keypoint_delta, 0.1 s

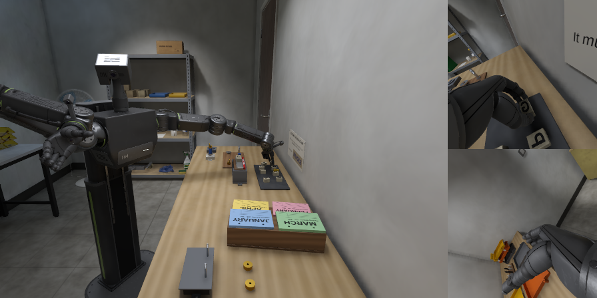R -350 158 538, 77 -2 -64, -59 38 -72, 81, tips 13 -10 103, 18 89 104, 3 90 105, -11 90 102, -24 88 86. L 298 521 1429, 31 95 3, 9 0 -100, 26, tips 12 -20 104, 20 -58 105, 5 -58 105, -8 -33 51, -17 -33 46. Base. Camera 566, 0 29 96, 100 0 0

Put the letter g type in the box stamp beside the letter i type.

R500500500 L500476500498500514501500485t501494499i500504499m500504499r500499498l500500499 B500500500
